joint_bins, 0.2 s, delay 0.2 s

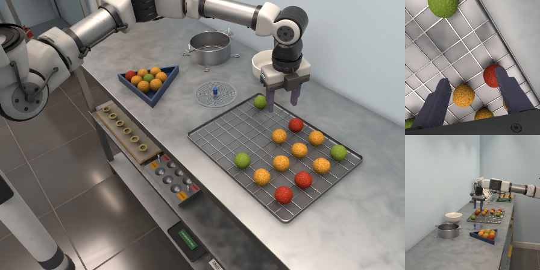R joints -8 100 97 82 82 84 48, 748 -316 928, 5 0 -100, 86 -52 4, 57. Torso joints 643. Base. Camera 116 -661 1495, 50 52 -69, 68 -73 -6

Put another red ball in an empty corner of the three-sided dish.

134 125 129 119 128 128 135 132 128 128 128 128
